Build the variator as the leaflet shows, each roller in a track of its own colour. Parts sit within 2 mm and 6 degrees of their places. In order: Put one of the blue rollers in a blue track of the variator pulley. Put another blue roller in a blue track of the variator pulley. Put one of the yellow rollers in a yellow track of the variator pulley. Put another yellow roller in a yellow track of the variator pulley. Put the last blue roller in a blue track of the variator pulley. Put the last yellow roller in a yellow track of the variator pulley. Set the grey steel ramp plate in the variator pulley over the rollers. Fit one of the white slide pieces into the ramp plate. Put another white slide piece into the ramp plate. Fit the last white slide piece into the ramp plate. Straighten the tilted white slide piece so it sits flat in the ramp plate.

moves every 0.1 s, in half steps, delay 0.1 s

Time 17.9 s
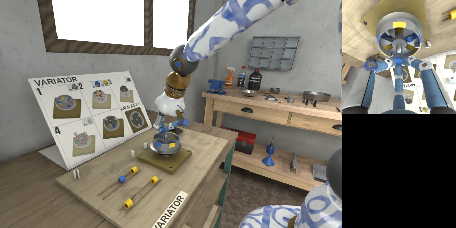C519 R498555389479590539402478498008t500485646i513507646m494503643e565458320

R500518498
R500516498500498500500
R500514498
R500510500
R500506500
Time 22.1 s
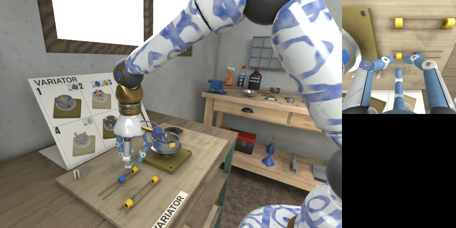C519 R477572361500600500412500452028t500478647i519511647m481511647e542471330

R500520500t500505500i495497500
R500510500t500505500i496498500m505497500
Rt500503499i495498498m505497498
Rt500506497i491495495m508495495
Rt500508496i489493494m510495494
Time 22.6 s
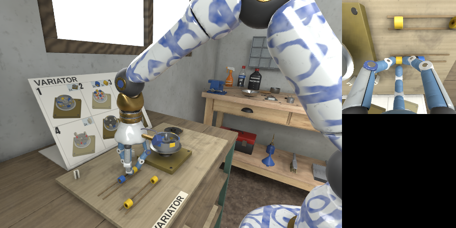C519 R477576361500600500412500453015t500484647i513508647m487507647e540472331

Ri491493495m507496496
Rm504498499
Ri493492496
Rt500505498i497493497m499501501
hold
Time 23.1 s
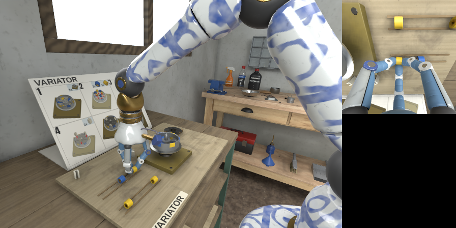C519 R477576361500600500412500453008t500485646i511508646m493504643e540472331

hold
R502478500500498500500
R505456505501494504500i496493497m501499499
R520438524501482516500
R537430543503466529500
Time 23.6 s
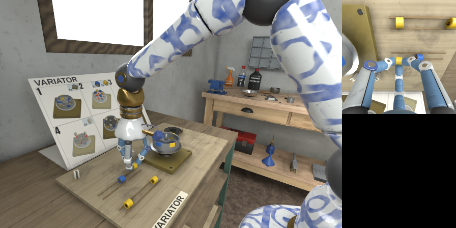C519 R477572361498600500413499451009t500485646i511508646m492504644e543470330

R550426560508454538500t500506497i496492496m501499499
R556432565511452543500t500507497i495491496m502499499
R552448560514458537500t500508496i494491495m503498498
R544466552513468529500m503498499
R532488540509478518500m502499499
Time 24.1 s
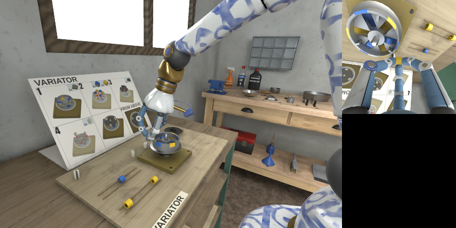C519 R489555376467594501440480423008t500485646i512507646m493504643e566460329

R523504530506486511500
R515512519503492507500
R508514510501496504500
R503508505
Ri494490496m501499500
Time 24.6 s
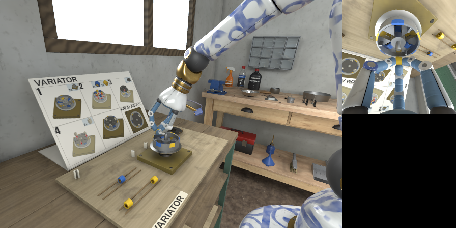C519 R494555383456590501452478415008t500485646i512507646m494503643e571459331

hold
R500500500
hold
hold
R502508498502500500500
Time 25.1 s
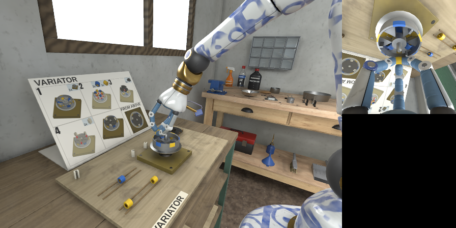C519 R494555383456590501452478415008t500485646i513507646m494503643e571459331

R505514497502498500500
R504518499502498500500
R504516499
R502514498
R500510500
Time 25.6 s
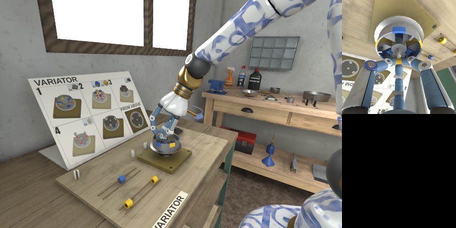C519 R495559383456590502453479414008t500485646i513507646m494503643e570460332

hold
hold
Ri492490494m500499499
hold
hold
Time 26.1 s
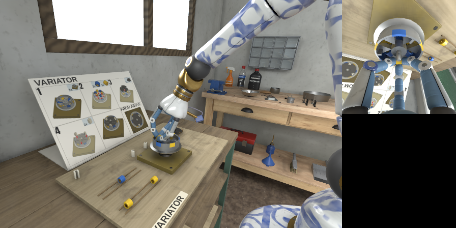C519 R495560383456590502453479414008t500485646i512507646m494503643e570460332

Rt500504498i496495497
R500498500t500501500i500500501m500500501
Rt500499500i501501500m499501500
Rt500499500i502501500
Rt500498499i502500499m498502500
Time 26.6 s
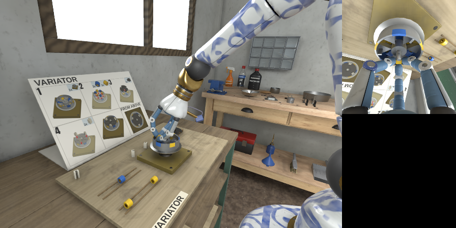C519 R495560383456590502453479414010t500484646i513508647m493503643e570460332

Rt500498500i502500500m497502501
Rt500498500
Rt500499500i502501500m496502501
Rm495503502
R500496498i501501500m494503502
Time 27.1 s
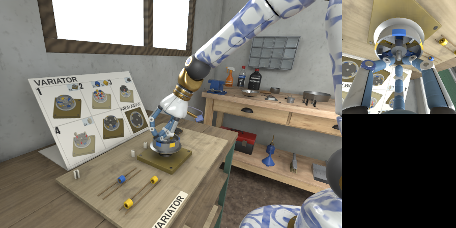C519 R495560383456590502453479414016t500481646i516508647m490506644e570460332

R499476494500502498500m495503502
R495458483499504494500t500497501i502502500m495503502
R483468444494512487500m496503501
R470490407489522480500
R463514386486530473500t500499500
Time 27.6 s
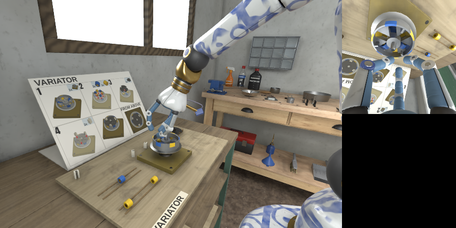C519 R493554377460592502448480417025t500479647i518510647m483510646e571458327

R463530386487534469500
R463542386489536468500
R465546386491538470500
R467542397493534472500
R473536412496526479500
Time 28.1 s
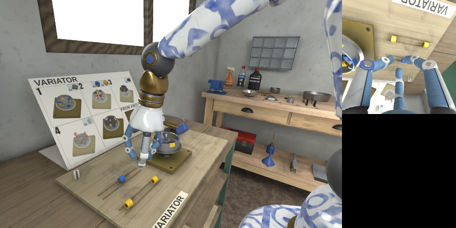C519 R485562347486599501422490439027t500478647i518511647m481511646e560460322

R479530433497518485500
R488522453497512491500
R493518470499506496500
R495514483498504498500
R497508493
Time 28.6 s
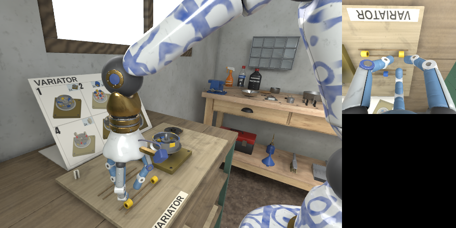C519 R480570330500600500413500452027t500478647i519511647m481511646e549464320

R498502498500500500500
hold
hold
hold
R500512500
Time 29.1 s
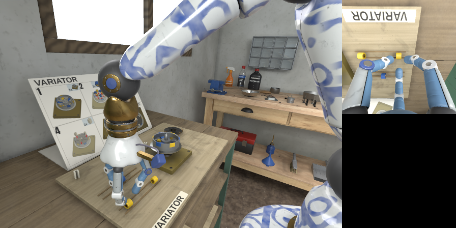C519 R480571329500600500412500452027t500478647i519511647m481511646e548465320

R500526500500498500500t500503500i498499500m502499500
R500528500t500505500i496497500m504497500
R502520500t500505500
R502510500t500505500i496497500m504497500
Rt500501499i498499499m502499499
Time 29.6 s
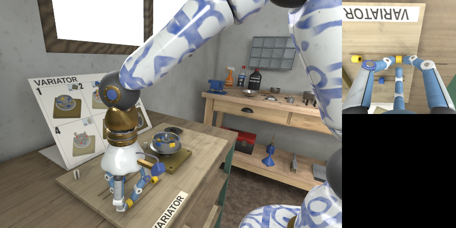C519 R480576329500600500413500451020t500482647i516509647m484509647e546466321

Rt500505498i494497497m506497497
Rt500507497i490494495m509495496
Rt500508497m509495496
Ri492493496
Rt500507497m503498499
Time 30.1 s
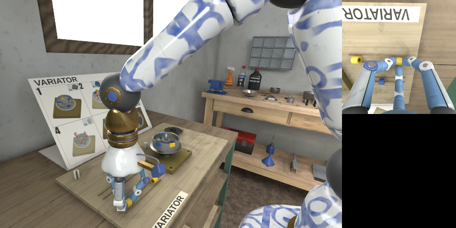C519 R480576329500600500413500451009t500486646i512508646m492504643e546466321

Ri493492495m502499499
Rt500505498i496494497m499501501
Ri496493497
R500496500
R501474504500504500500i496493497
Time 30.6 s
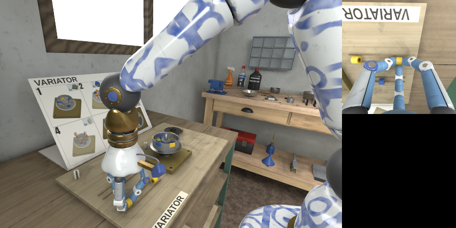C519 R480576329500600500413500451009t500485646i512508646m492505644e546466321

R506450513502512498500
R519434542509534495500i496493497m501499499
R530430572516556493500i496492497
R537430590521572494500t500507497i495492496m502498498
R540436596525582496500t500508496i493491495m503498498
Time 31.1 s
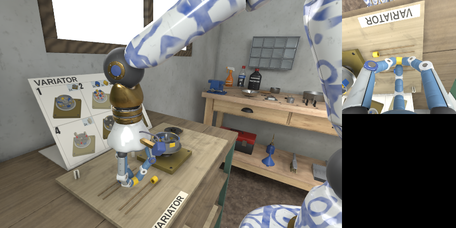C519 R484563338503600506404505473009t500485646i512508646m492504644e552463319

R543446603529588497500
R542458605533590500500m501500499
R544474609536588504500i493491495m501500500
R547486612537584509500
R546498608533574508500
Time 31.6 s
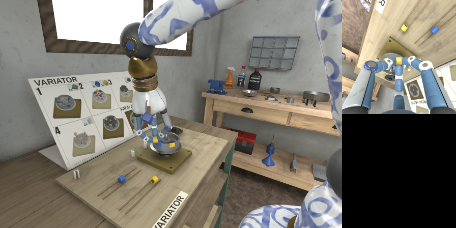C519 R495550365515596524413501550008t500486646i513507646m493504643e555461319

R540506594529560509500
R530514570523542508500
R520520546515526505500
R510522524510514502500
R502520511506506501500
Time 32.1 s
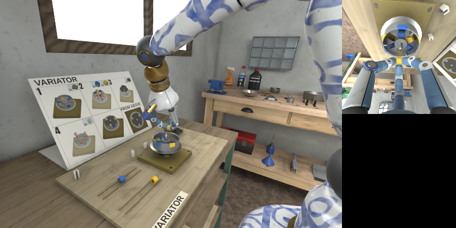C519 R504552387522591536447481583008t500486646i513507646m493504643e551463322

R502512502i493490495m500500499
hold
hold
hold
Rm500500501
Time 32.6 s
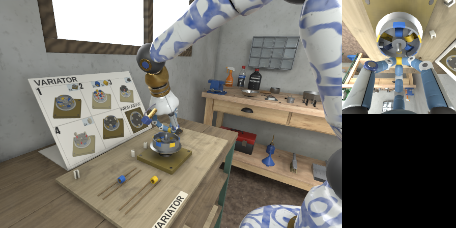C519 R504555389523590537449478583009t500486646i513507646m493504642e550464323

hold
hold
R500508498500502500500
R498516498
R498518498
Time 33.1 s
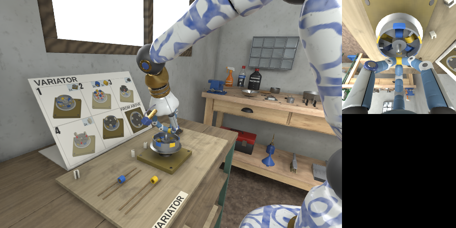C519 R504556388523590537450478584009t500486646i513507646m493504643e550464323

R500516498
R500512500
R500508500
R500504500
R500502500
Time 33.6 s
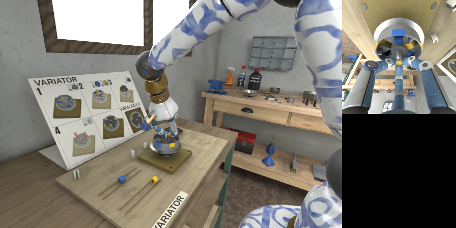C519 R504560388523590537450478584009t500486646i513507646m493504643e548465323

hold
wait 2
Rt500504498i496495497
R500498500t500501500i499500500
Rt500499500i501500500m499501500
Rt500498500i502500500m498501500
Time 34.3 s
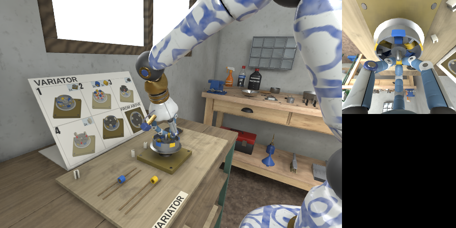C519 R504560388523590537450478584010t500485646i513508646m493504643e548465323

Rt500498499i502500499m497502500
Rt500498499
Rt500499500i501501500
Rm497501501
Rt500499501i501501501m496502502
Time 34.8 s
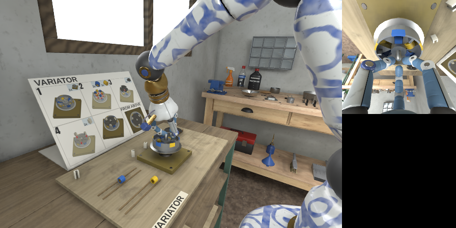C519 R504560388523590537450478584016t500482646i515509646m490506643e548465323

Rm495503502
Ri501501500m496503502
R500494500500502502500t500499500
R498474498501504504500m498501501
R492460488501514508500t500497500i503501500m496502501
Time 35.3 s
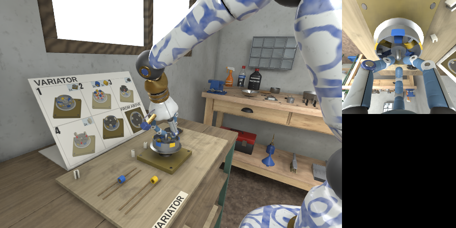C519 R504559388523590537451478584021t500481647i516510646m485509646e548465323

R470468460499536520500
R450488438497558530500
R443508429496572534500
R447522434494578533500
R450530438491580531500
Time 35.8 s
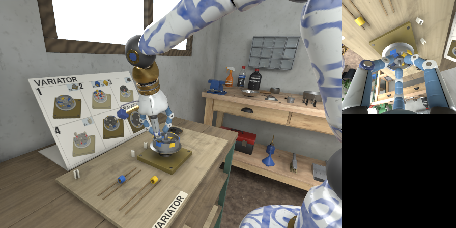C519 R494555375516595526499473596028t500478647i519511646m481511647e549464320

R452532441489580529500
R452534439487582526500
R452534439488580524500
R453534443487572518500
R458532448487560514500
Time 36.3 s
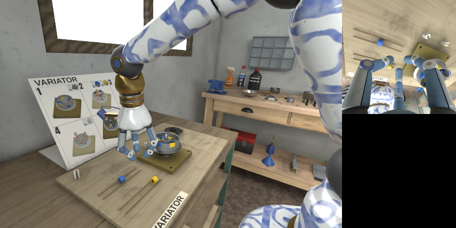C519 R481564358505600508568490572028t500478647i519511646m481511647e543467318

R467528458490544510500
R477520472493528507500
R485516481495516503500
R492512488498508502500
hold
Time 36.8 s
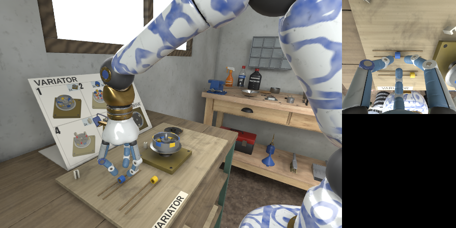C519 R473570349501600500588499548028t500478647i519511646m481511647e538470316

R500502500
hold
hold
hold
R500514500
R498526500500502500500t500503500i498499500m503498500
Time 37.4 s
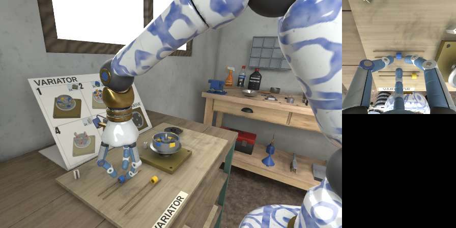C519 R473571348500600500588500548028t500478647i519511646m481511647e537470316

R498526500t500505500i496498500m505497500
R500518500t500505500
R502510500t500505500i496498500m505497500
Ri496498500
Rt500503499i496498499m505497498
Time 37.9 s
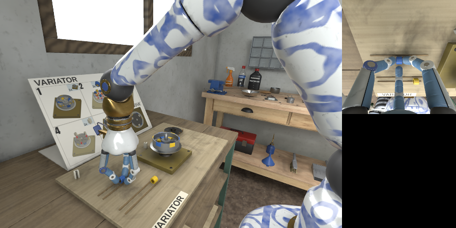C519 R473576348500600500588500547017t500484647i515509647m486508647e535472316

R500500500t500506497i492495496m508496496
Rt500508496i491494494m509495494
Ri492494495
Rt500508497i492493496m504497498
Rt500507497i494493496m501499500
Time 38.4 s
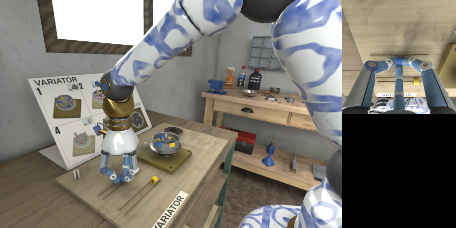C519 R473576348500600500588500547008t500486646i512509645m494504643e535472316

Rt500505498i496494498m499500502
Ri496493497m499500501
R502496500
R504478503500498500500m501500500
R508456510501494496500
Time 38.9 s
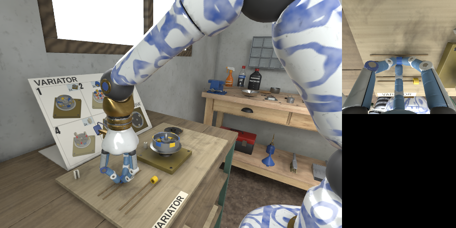C519 R473576348500600500588500547009t500486646i513508646m493504644e535472316

R529440530498486487500i496493497
R551436554498478479500m500501500
R565438568495470473500
R572442574493464468500m500500499
R576448578490462466500t500506497i495493496m501499499
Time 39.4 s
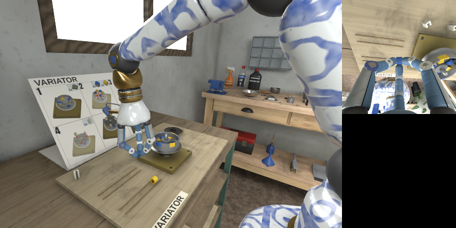C519 R485560360516599499577488563009t500486646i513508646m493505644e539470319

R578454579487462467500i494492496m502498499
R571472571489468472500t500507496i493491495m503498498
R562492562492476476500t500508496
R548506549493484483500
R533514534496490489500i492491495
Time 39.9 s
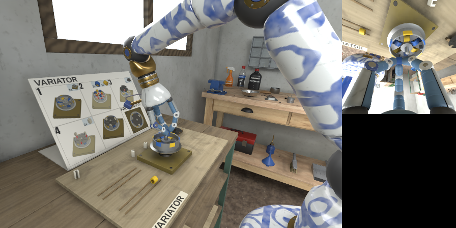C519 R504552379540592499552479583008t500486646i513508646m494504643e539472328

R521516520497494493500i492490495m502499500
R512514510499496496500
R505508505
hold
hold
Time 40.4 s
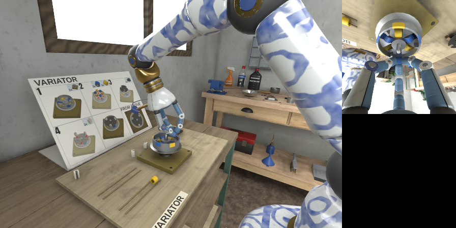C519 R508555383544590498548478585008t500486646i513507646m494504644e537474331

Rt500507497i493491495m500500499
hold
Rm499500500
Rt500509496i492490494
hold
R500502500t500508496m501499500
R500510500
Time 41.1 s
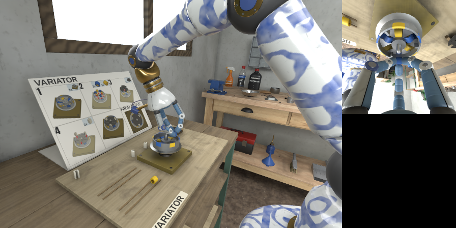C519 R508555383544590499548478585008t500486646i513507646m493504644e537474331

R498520498502500500500
R498522498
R500516500
R500508502
hold
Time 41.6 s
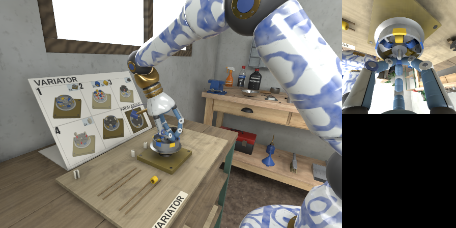C519 R508560382544590499548477585008t500486646i513507646m493504644e536475331

Rm499500500
hold
hold
Rt500504498i496495497
R500498500t500499500i500500501m501500500
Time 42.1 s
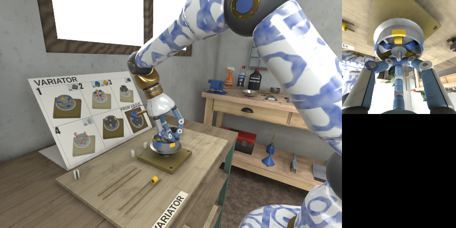C519 R507560383544590499548477585009t500486646i513507646m492504644e536475331

Ri501500500m500501500
Rt500499500i501501500m499501500
Rt500498500i502501499m498501500
Rt500497499i502501499m497502500
hold
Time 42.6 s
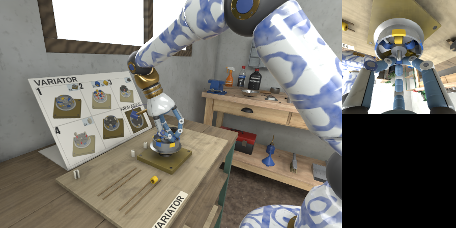C519 R507560383544590499548477585013t500483646i515509646m492505644e536475331

Rt500499500i501500500m495503501
Rt500499501m494503502
Rm495503502
Ri500500501m496502502
hold
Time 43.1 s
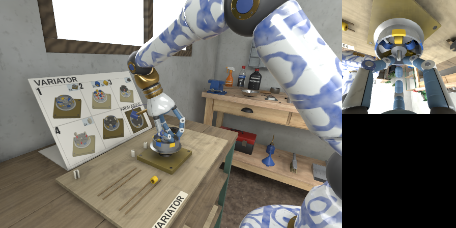C519 R507560383544590499548477585020t500481647i516509646m486508645e536475331

hold
hold
hold
hold
R499478494502502502500
